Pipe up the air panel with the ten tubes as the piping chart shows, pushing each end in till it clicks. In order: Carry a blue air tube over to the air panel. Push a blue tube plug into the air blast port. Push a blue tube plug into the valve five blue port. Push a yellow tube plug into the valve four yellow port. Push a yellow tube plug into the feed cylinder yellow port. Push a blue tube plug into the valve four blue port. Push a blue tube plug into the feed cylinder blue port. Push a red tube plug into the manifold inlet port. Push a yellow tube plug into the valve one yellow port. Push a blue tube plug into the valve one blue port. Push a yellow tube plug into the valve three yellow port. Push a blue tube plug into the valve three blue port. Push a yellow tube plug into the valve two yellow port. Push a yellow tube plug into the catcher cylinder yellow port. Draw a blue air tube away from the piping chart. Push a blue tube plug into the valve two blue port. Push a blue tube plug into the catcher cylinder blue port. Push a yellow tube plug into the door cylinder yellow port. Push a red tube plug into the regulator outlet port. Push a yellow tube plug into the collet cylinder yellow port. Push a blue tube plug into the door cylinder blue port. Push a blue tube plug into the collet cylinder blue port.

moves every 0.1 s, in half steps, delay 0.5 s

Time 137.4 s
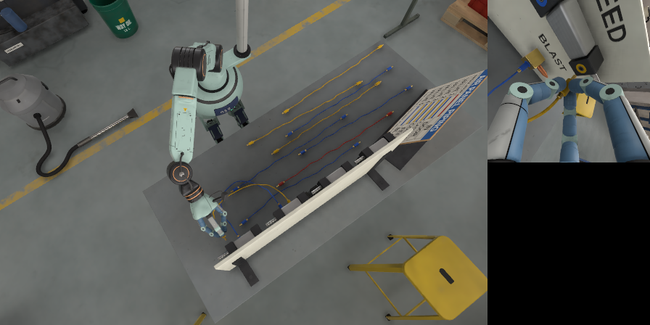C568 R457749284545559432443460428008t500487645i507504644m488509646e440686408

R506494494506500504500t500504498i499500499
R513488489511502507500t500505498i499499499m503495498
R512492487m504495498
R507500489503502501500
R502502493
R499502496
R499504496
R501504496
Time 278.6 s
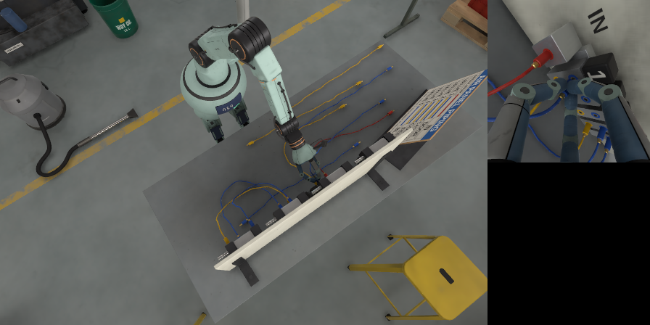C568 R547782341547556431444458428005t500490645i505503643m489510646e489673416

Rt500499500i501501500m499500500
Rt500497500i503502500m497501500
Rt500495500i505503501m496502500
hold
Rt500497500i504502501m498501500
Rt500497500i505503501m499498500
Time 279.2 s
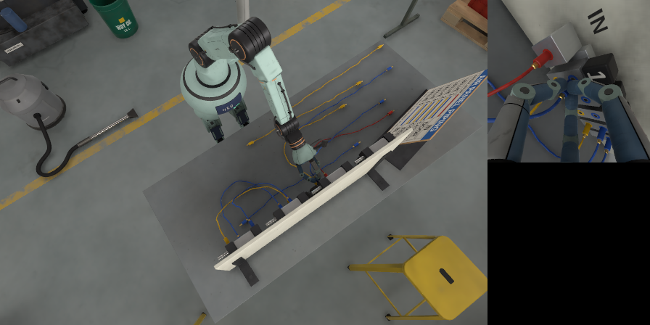C568 R548782341547556431444458428005t500489646i505503643m490511646e489673416

R500500500497500499500i505503502m498497500
R498504501488500491500t500498501i505503502
R497508503479500484500
R497510503474500481500i502501501
R499510503472500480500
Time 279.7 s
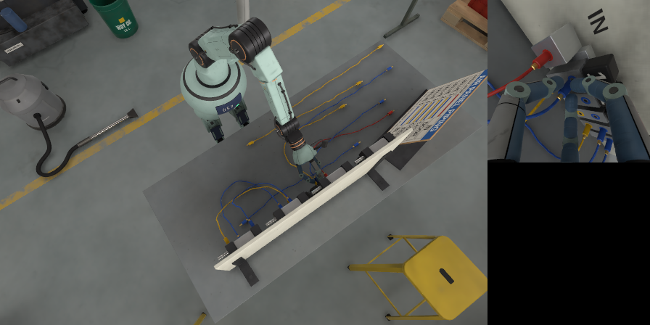C568 R548782341547556431444458428015t500484646i510506644m486513646e489673416

R498510505472500480500
R498510505472502480500i501500501
R497510503472502480500
R496510501475500483500
R498504501486500490500
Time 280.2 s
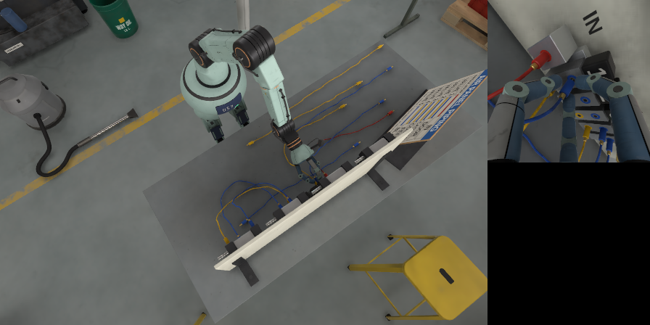C568 R547783341552539424439454435021t500481647i515509646m484510646e492678413

R500500500494500496500
hold
hold
R500500500
Rt500505500i495497500m504497500
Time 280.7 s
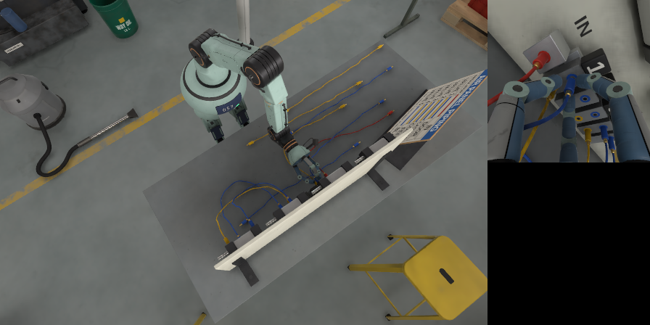C568 R547785341555512417431450447022t500481647i517509647m484510646e498693407

R499498498
Rt500505500i495497500
Rt500505500i494497499m504498500
Rt500505500i495497500m504498500
R501498497t500501499i498499499m501500499
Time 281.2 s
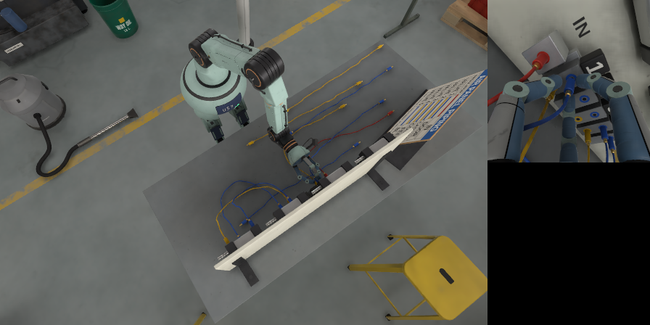C568 R547785341555510417431450448021t500482647i517509647m484510646e499694406

R501496496t500510494i487493491m513493492
R503498490t500519488i476486481m524486482
R506500487t500526483i469482473m531482474
R510500486t500524484i471484475m530483475
R511500483i471485477m530483476
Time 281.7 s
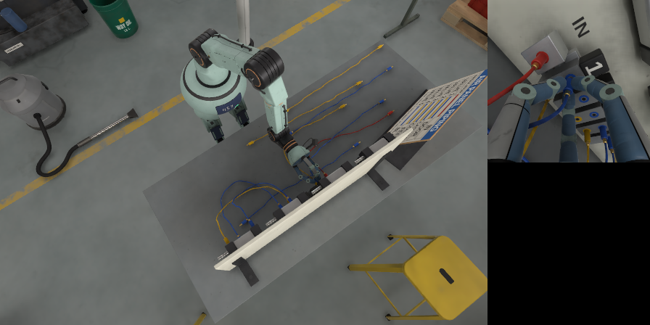C568 R547785341555510417431450448010t500488648i511506648m488507647e499694406

R511500483
R511500483t500523485
hold
hold
R502500495
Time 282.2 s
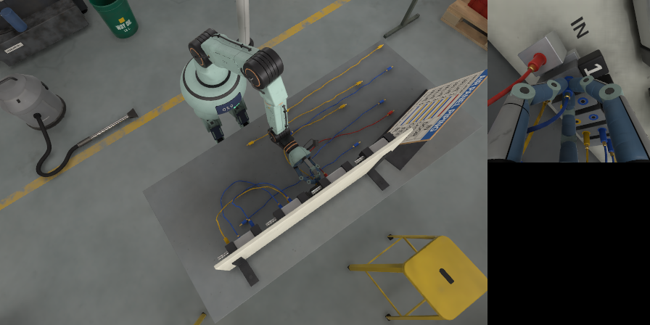C568 R547784340555511417431450448006t500490645i508504645m489506645e498694406

R498500501t500518490i478488484m523486484
R498500501t500506497i492496496m509495496
R498500501t500499500i501500500m499500500
Rt500498500i502501500m498501500
Rt500499499
hold
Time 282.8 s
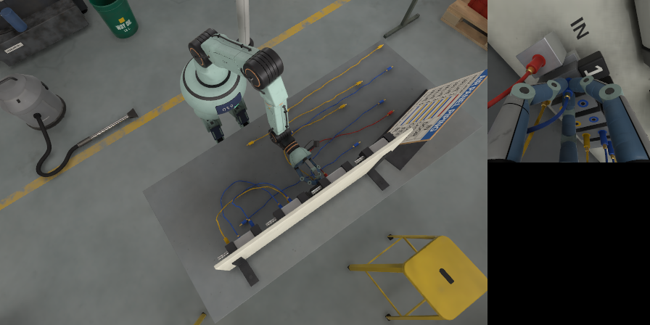C568 R548784339555511417431450448006t500490645i508504645m489506645e499694406

R499500503t500496500i505504500m496503500
R489494517t500491500i509506500m494504500
R478484533500502500500t500491501
R469466545503508501500t500495501i505503501m497502501
R464450553503516503500
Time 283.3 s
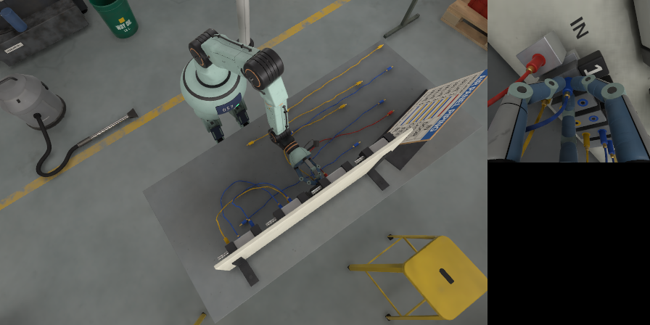C568 R548784339555510417431450448012t500486646i511505646m486507646e499694406

R463444558506526504500
R462444556508532506500
R464450553510536505500
R465458551510538503500
R465464551510538503500
